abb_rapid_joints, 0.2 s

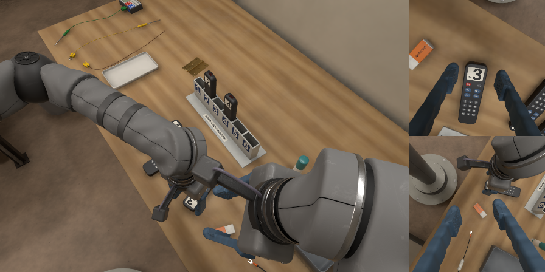R joints 91 53 -75 110 -98 102 -95, 462 -154 296, -8 44 -89, 85 50 17, 50. L joints 76 12 -89 91 110 -107 121, 488 -31 58, 0 0 -100, -15 99 0, 57. Camera 354 -233 736, 37 38 -85, 70 -71 -2
T_ROB_R: MoveAbsJ [91.5,53.4,-75.1,109.9,-97.7,102.3,-95.2], vmax, fine, tool0;
T_ROB_R: g_MoveTo 49.8;
T_ROB_L: MoveAbsJ [75.8,12.3,-89.1,90.7,110.3,-106.9,121.4], vmax, fine, tool0;
T_ROB_L: g_MoveTo 57.2;

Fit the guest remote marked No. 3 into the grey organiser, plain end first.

T_ROB_L: MoveAbsJ [73.4,12.0,-89.6,89.5,107.1,-105.2,119.9], vmax, fine, tool0;
